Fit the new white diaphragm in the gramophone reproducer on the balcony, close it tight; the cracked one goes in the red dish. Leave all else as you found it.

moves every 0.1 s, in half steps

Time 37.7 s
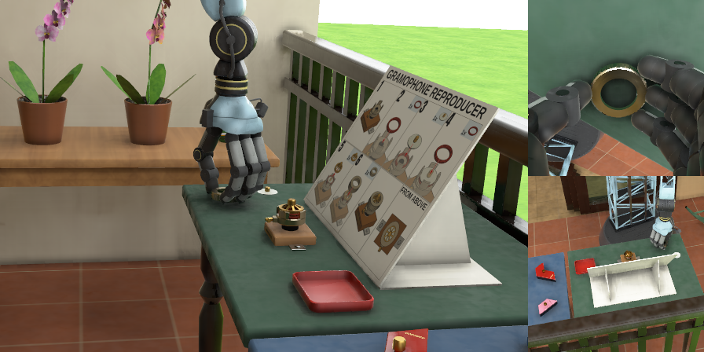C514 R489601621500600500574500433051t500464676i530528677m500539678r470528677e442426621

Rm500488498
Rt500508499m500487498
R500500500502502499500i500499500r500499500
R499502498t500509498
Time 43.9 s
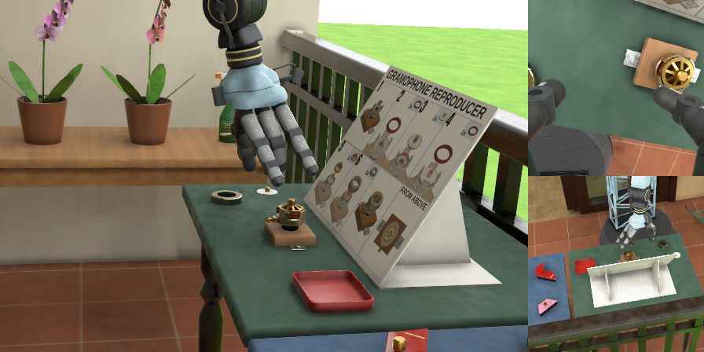C514 R506582588523597501540492408082t500440676i530623659m500545675r470621660e434414597

R520500458505518490500t500509500m500489486
R519500462505516490500t500509500m500490487
R518500465506514492500t500509498m500491491
R517500469504512492500t500510493m500490496
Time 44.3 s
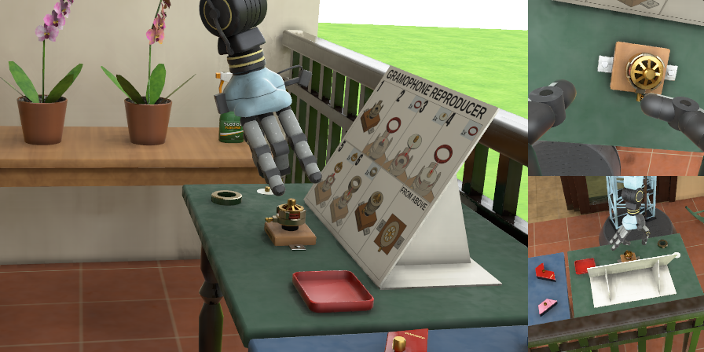C514 R510582580529596502528493404058t500450675i530623659m500531660r470621660e435414587

R516500472504512492500t500511488m500490499
R513500475504510494500t500511485m500490500
R512500477503506497500t500510488m500490500
R511500482501504497500t500509493m500495500
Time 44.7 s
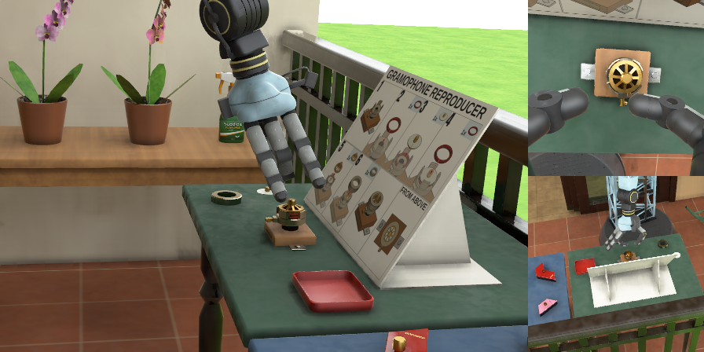C514 R513582575533594502522495403032t500465659i530623659m500520660r470621660e435415580

R508500487501504497500t500507497m500496500
R506500487t500506500m500498500
R505500490t500506500m500498500
R503500495t500507500
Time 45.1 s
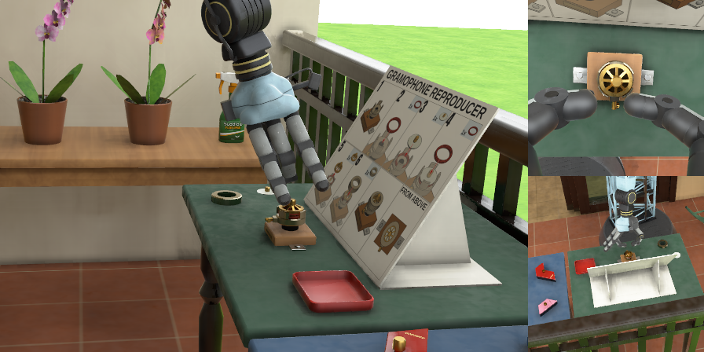C514 R515582572534594502520495402022t500472658i530623659m500517660r470621660e436416577

Rt500506500
Rt500505500
Rt500505500
Rt500505500
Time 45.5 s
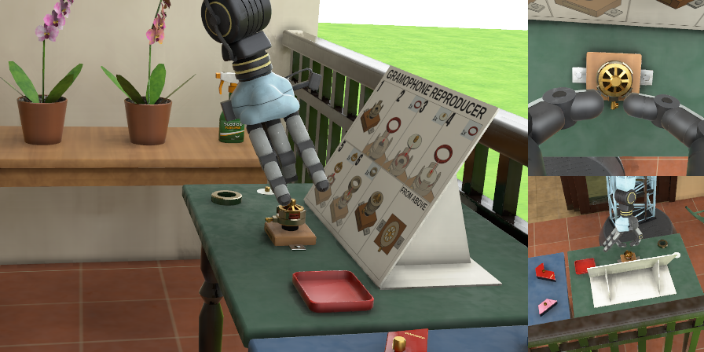C514 R514582572534594502520495402016t500478658i530623659m500517660r470621660e436416577

R500500500t500501499m500498499r500503497
R502506499t500501500m500499500
R506514500
R508524499t500503499i500500499m500497499r500502498
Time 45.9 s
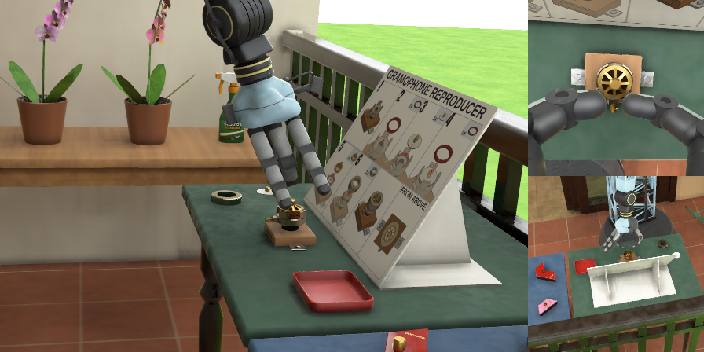C514 R515584572534594502520495402013t500479658i530623659m500516660r470621661e437417576

R510530499t500502500i500502498m500501500r500505496
R510528499i500503497
R511522501i500503497
R507518502i500505496
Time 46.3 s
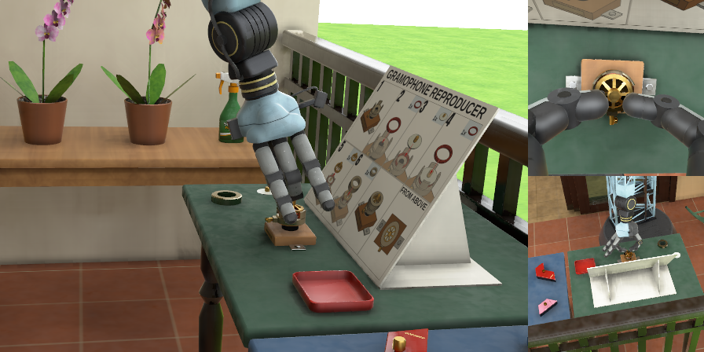C514 R517590572533594502520495402012t500481658i530621661m500516660r470623659e442421574

R504512501
hold
Ri500503497
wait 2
Rt500504500i500502498m500497500r500502498
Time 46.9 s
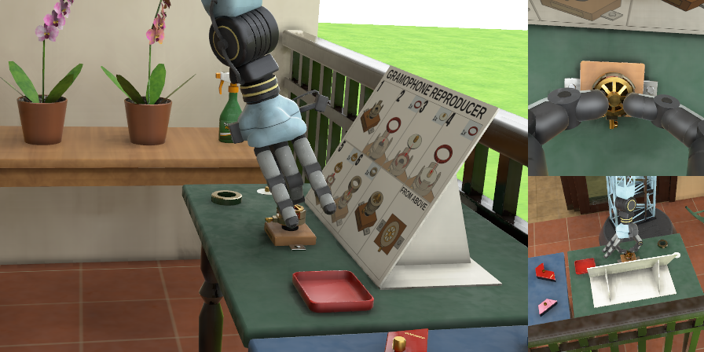C514 R518591572534594502520495402012t500481658i530622659m500516660r470623658e443422573

Rt500505500m500495500
Rt500505500
Rt500501500m500495500r500502498
Rt500500499i500502498m500498499
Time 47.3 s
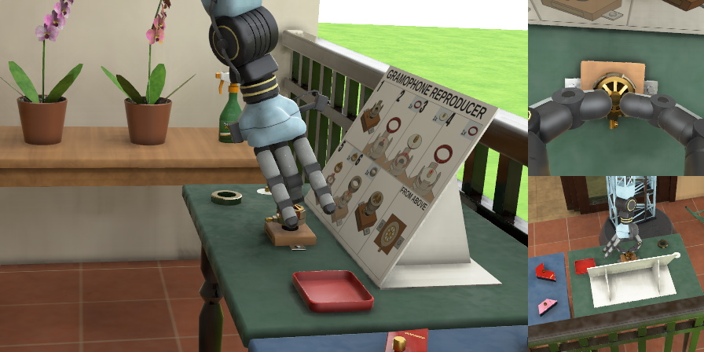C514 R518591572534594502520495402006t500484659i530622659m500513660r470623659e443422573

Rt500501498i500499500r500499500
R500498500502500499500t500503498i500498501m500497498r500498502
R500494500i500499501r500498502
R499488498i500501499
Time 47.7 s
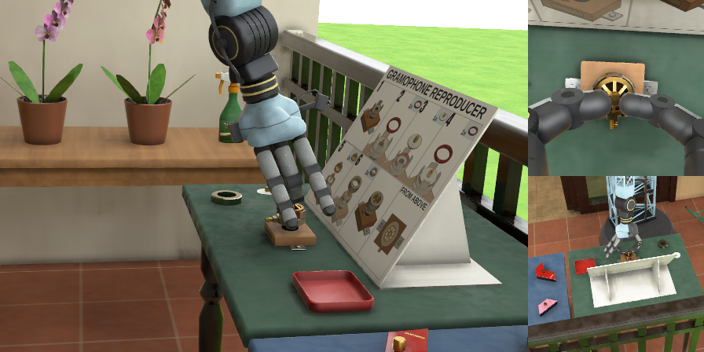C514 R518591572534594503520496402006t500484658i530616664m500513660r470619662e442422572

R501484502
R496484506500502500500
R486488509t500502499i500498501r500499501
R475494519500504500500i500496503
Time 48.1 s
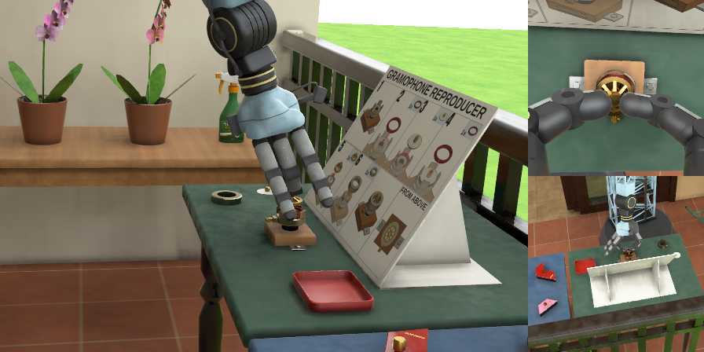C514 R516588573534594502519496402006t500484658i530618663m500513660r470619662e440420574

R465502528500506500500
R457508537498510501500
R450510541498512501500
R446514547500514500500
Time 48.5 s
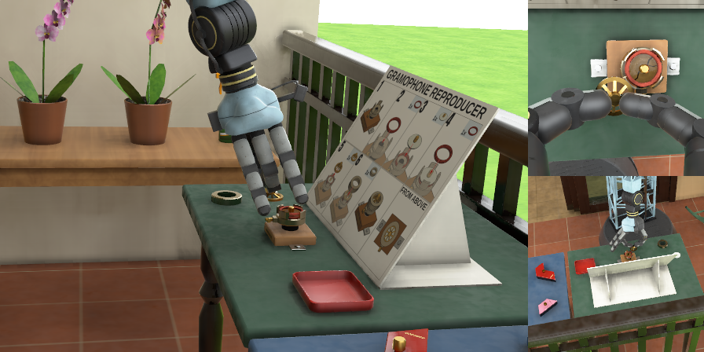C514 R508589580534594500513495401006t500484658i530614665m500513660r470618663e438417578

R440518549500516500500
R443522546501516502500
R450526541501514502500
R462532531500510500500
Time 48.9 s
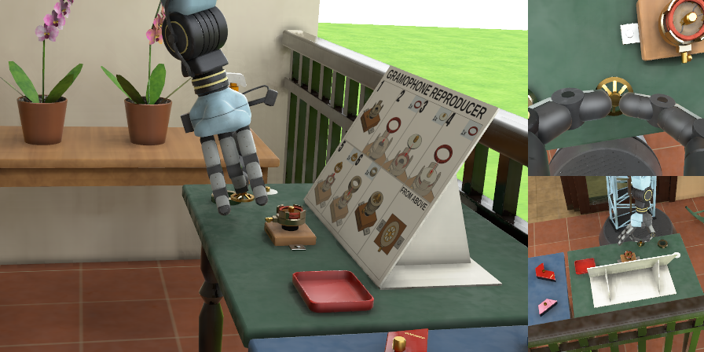C514 R496593590534594496501495400006t500484658i530614666m500513660r470618663e439418581

R472536524500508500500
R482534514500506500500
R490532507500504500500
R497526503
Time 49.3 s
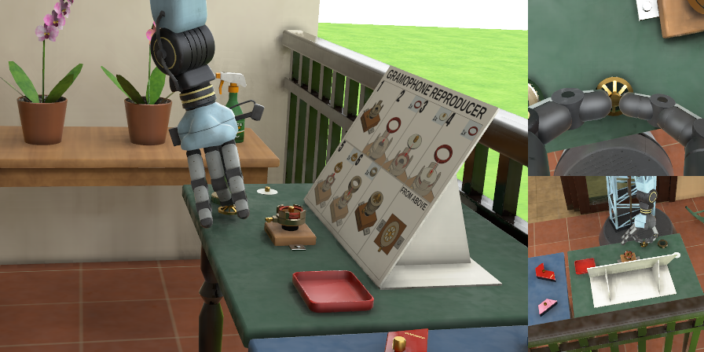C514 R492600593534594494497495400006t500484658i530614666m500513660r470618663e445424579

R500518500
R499510498
hold
hold
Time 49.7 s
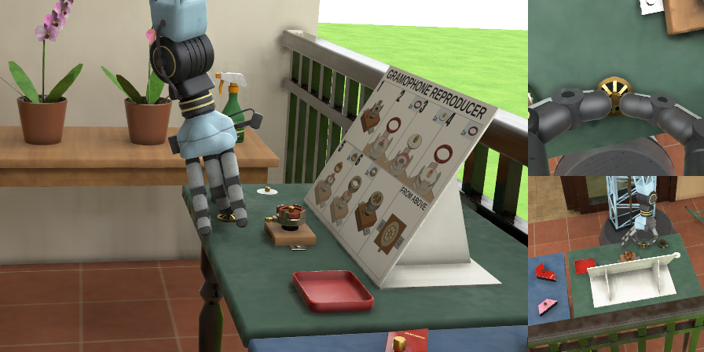C514 R492603593533594494496495400006t500484658i530614666m500513660r470618663e448426578

R501500502500502500500
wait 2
Rt500501500m500498499
Rt500501500m500499500
Rt500499500m500501500
R500498500
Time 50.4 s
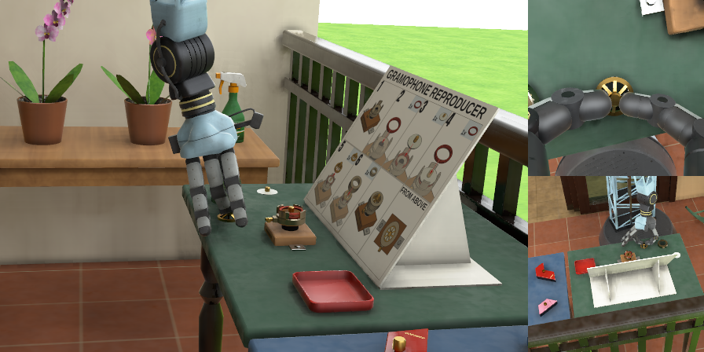C514 R492603593533594494496495400006t500484658i530614666m500513660r470618663e448426578

R500492500t500498500m500502500
R501484497t500496500i500504497m500505500r500503498
R510478491501498502500t500493500i500507494m500508500r500505496
R520478483502496506500t500490500i500508493m500510500r500505495
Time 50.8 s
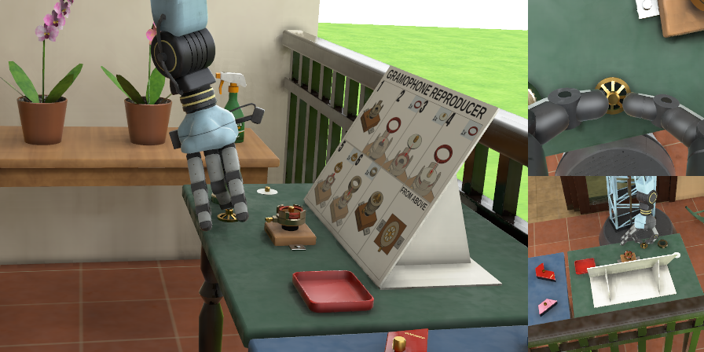C514 R492601593533594494496495400012t500481658i530616664m500516660r470619662e445423580

R529480478501494510500t500488501i500507494m500511500r500505496
R530484476502492512500t500490500m500510500
R534484476502490512500r500502498
R535484472500490513500i500501499
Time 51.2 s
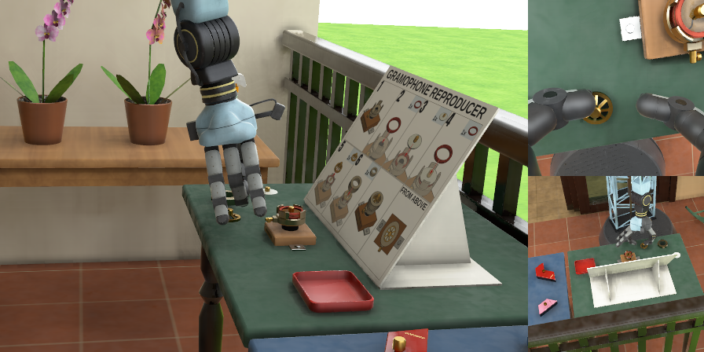C514 R499597587526597498502497400037t500469658i530624657m500529660r470624658e443421589

R538484473500488515500
R537484471499488517500t500499500e511516568
R540482466500488519500e515522554
R547480462499486521500e522528543
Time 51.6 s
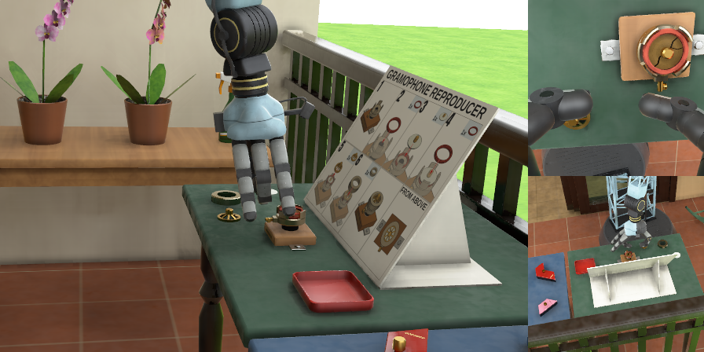C514 R507593581514599500511499401040t500467658i530624657m500531660r470624657e445423602

R550478461499484521500e529534531
R545480463497488518500
R535484472498492513500
R524490482
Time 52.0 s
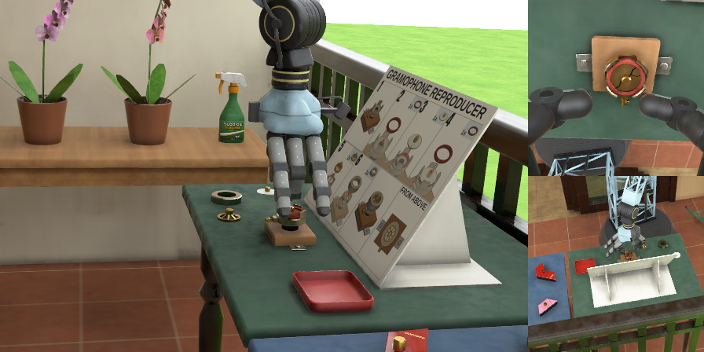C514 R516589574501600500521500402040t500467658i530624657m500531660r470624657e450429607

R517494486501498502500
hold
hold
hold
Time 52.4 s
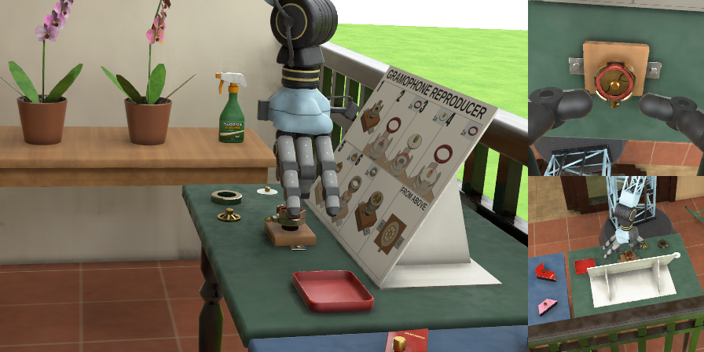C514 R518588572500600501522500402040t500467658i530624657m500531660r470624657e451430606

hold
R500510500
R500520500
R502528499
